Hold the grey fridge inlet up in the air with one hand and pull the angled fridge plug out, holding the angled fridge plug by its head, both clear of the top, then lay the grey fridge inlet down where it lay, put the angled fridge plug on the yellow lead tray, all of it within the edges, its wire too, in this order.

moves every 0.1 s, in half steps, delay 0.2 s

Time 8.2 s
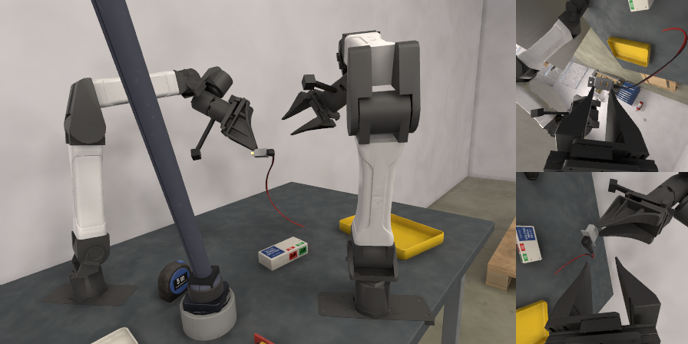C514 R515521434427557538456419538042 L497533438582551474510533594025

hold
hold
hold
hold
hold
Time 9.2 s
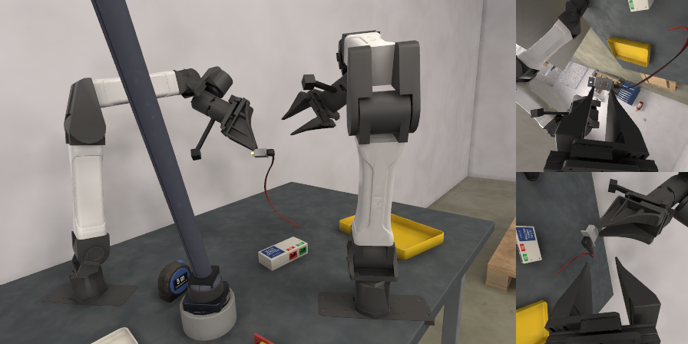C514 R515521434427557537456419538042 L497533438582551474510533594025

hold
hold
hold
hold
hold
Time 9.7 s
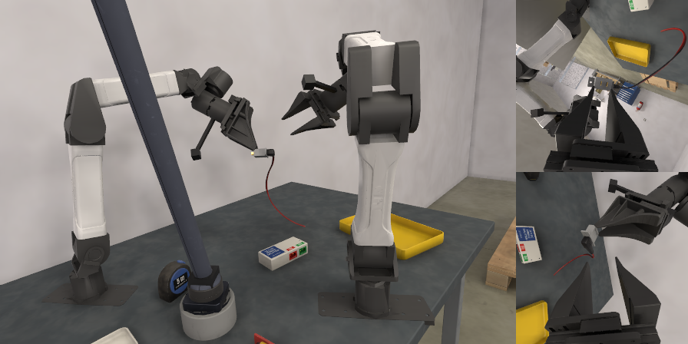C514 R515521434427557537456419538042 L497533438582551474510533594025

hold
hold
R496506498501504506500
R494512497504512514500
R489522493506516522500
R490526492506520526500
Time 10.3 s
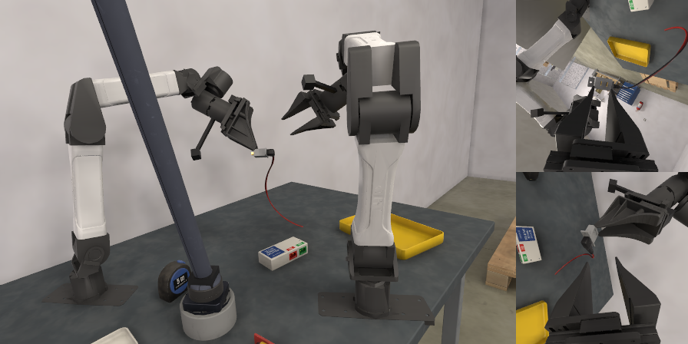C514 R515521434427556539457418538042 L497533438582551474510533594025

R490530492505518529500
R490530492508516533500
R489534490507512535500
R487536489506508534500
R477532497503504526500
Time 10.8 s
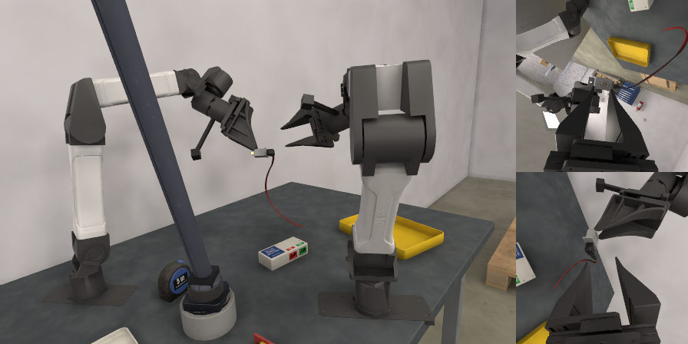C514 R512528432423537552482409538042 L497533438582551474510533594025

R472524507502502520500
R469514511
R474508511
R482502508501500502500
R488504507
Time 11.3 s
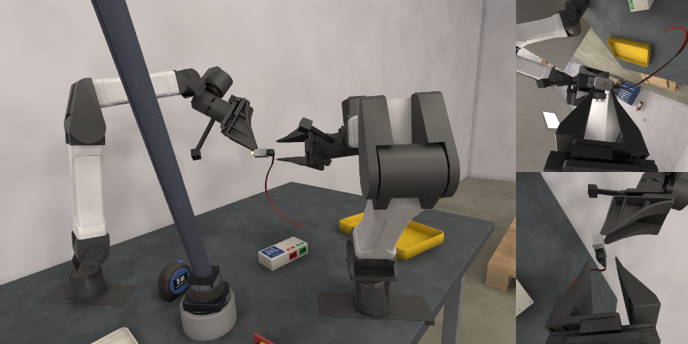C514 R507535433420520557502406535042 L497533438582551474510533594025

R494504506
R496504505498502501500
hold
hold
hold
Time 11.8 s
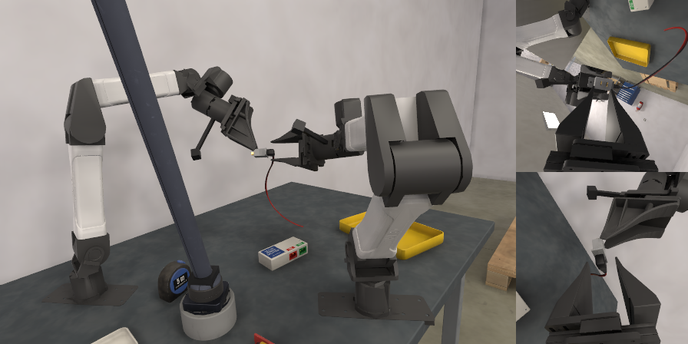C514 R504535434420519557503406535042 L497533438582551474510533594025

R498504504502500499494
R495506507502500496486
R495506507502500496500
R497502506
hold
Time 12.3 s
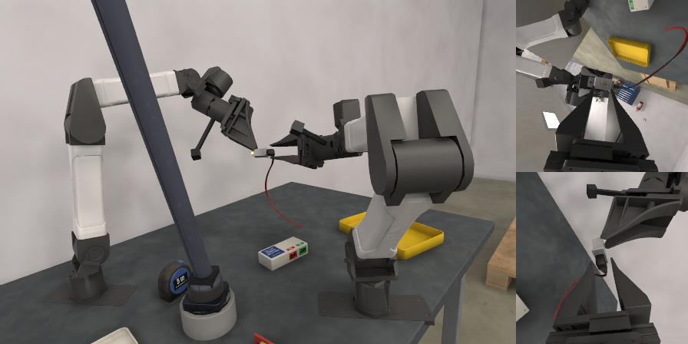C514 R504536435420519557502406534028 L497533438582551474510533594025

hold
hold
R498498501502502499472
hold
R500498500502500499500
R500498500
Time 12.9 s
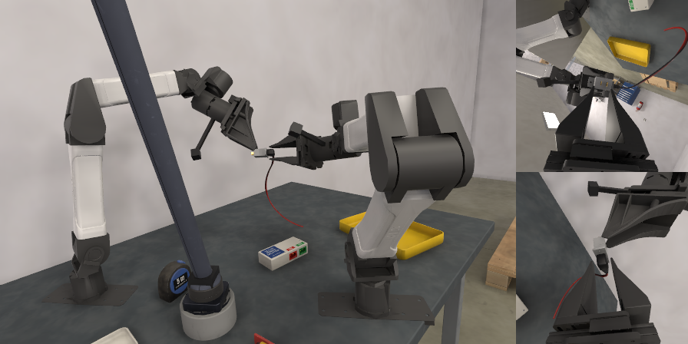C514 R503536436420520557502406534028 L497533438582551474510533594025

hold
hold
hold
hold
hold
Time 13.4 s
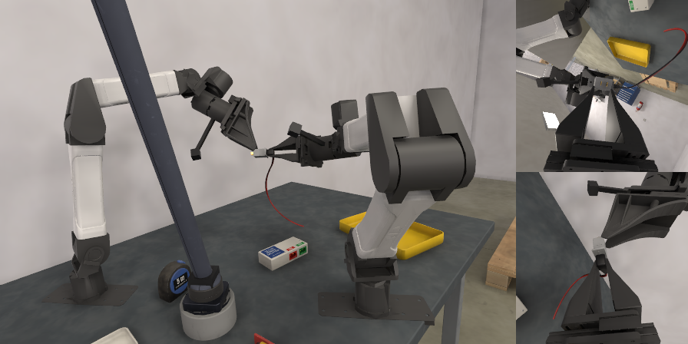C514 R503536436421520558501406534014 L497533438582551474510533594025

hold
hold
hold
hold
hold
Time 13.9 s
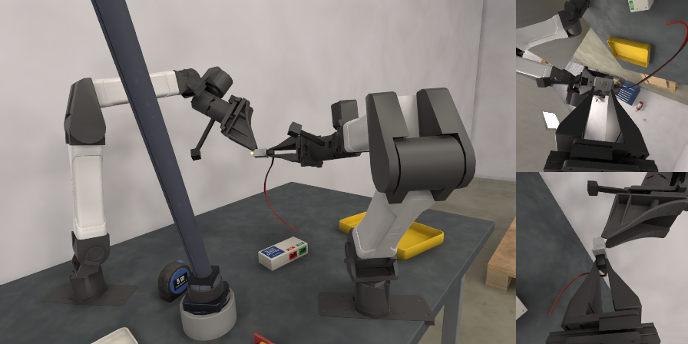C514 R503536436421520558501406534014 L497533438582551474510533594025

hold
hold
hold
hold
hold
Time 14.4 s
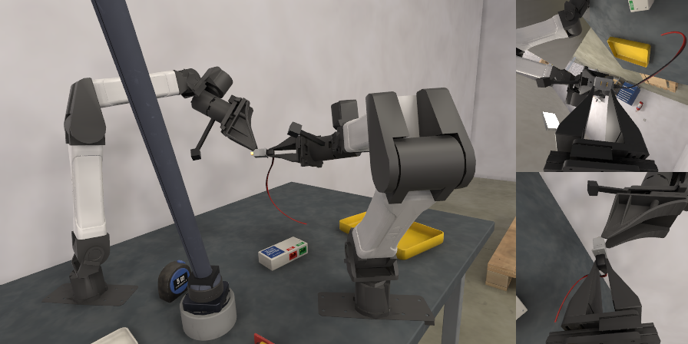C514 R503536436421520558501406534014 L497533438582551474510533594025

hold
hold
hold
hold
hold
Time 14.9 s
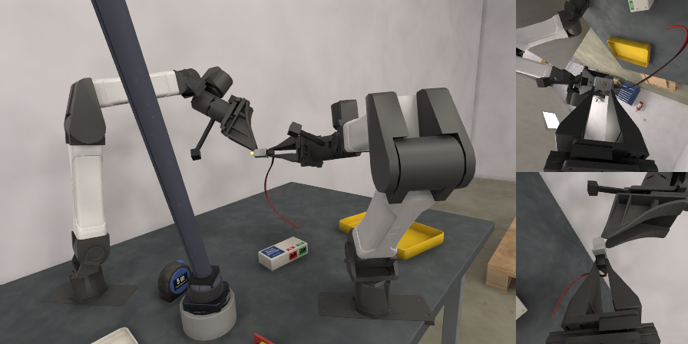C514 R503536436421520558501406534014 L497533438582551474510533594025

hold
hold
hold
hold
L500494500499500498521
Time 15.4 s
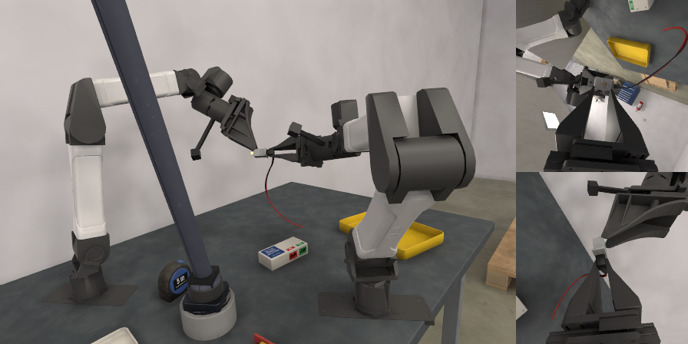C514 R503536436421520558501406534014 L497533438582551474510533594025

hold
hold
hold
hold
R498496501500498496500
R499494503499496487500
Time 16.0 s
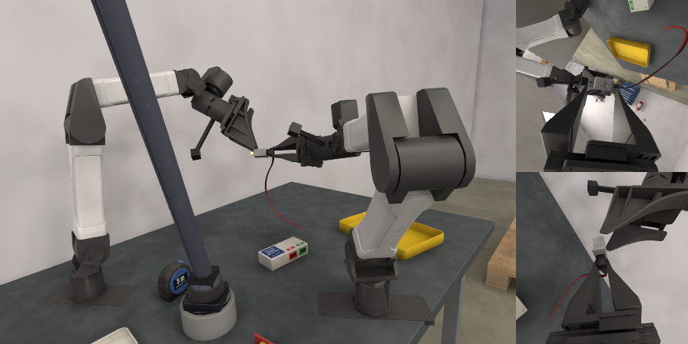C514 R503536436421520558501406534014 L497533438582551474510533594046

R499488505499494478500
R497484506500492472500
R497484506499490470500
R497484506498488469500
R497484506498484469500
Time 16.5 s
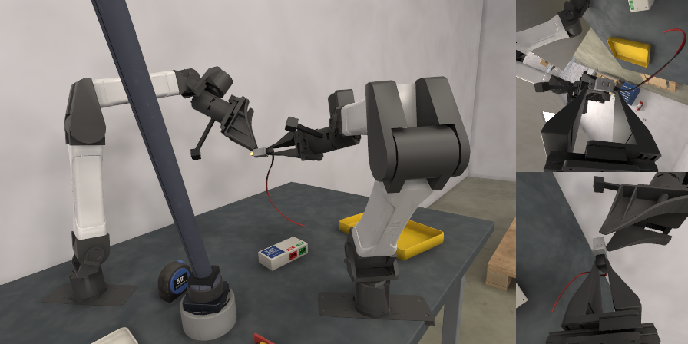C514 R503535437422531554488407536014 L497533438582551474510533594046

R496486505499482470500
R498488504499484475500
R498490504500486479500
R498490504499490487500
R498492504499492491500
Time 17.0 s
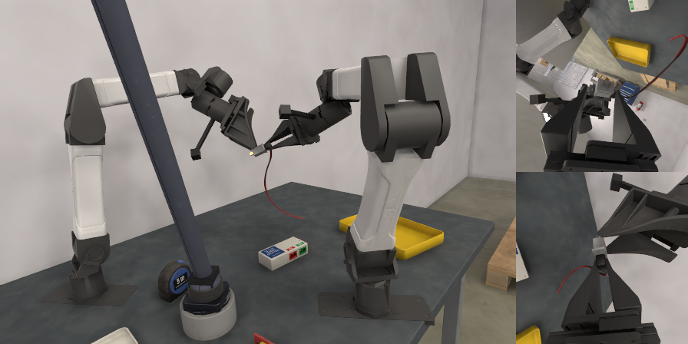C514 R503532438426552543461415535014 L497533438582551474510533594046

hold
hold
R498496501502498499500
hold
hold
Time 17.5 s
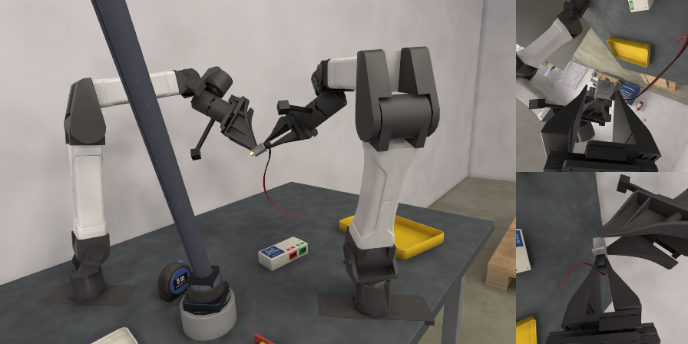C514 R502532438428558539453419534014 L497533438582551474510533594046

hold
L503502501
L504508502502502499492
L502510503
hold
hold
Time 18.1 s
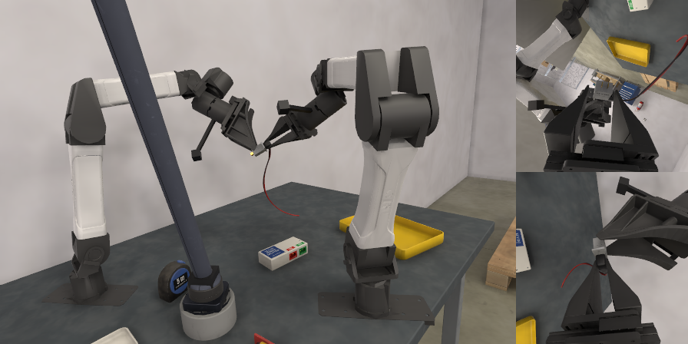C514 R502532438428558538452419534014 L497534438582551473511532594038

hold
L500504500500500500462
hold
hold
hold
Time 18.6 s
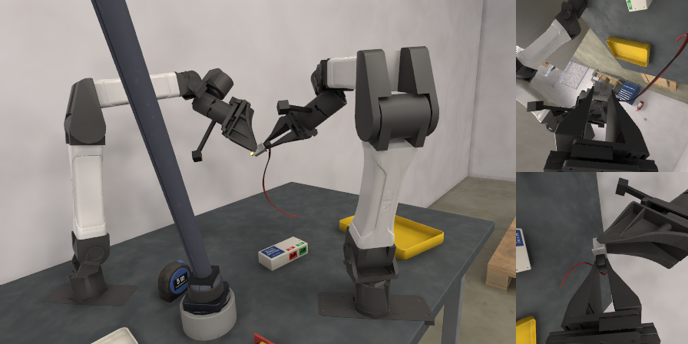C514 R502532438428558538452419534014 L497534438582551474511532594025

hold
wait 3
R505492509506504499500 L484518493493498511500
R512488516511506496500 L470536488486496520500
R516484523516508495500 L453550479479494531500
R523478531519512493500 L437562472473492541500
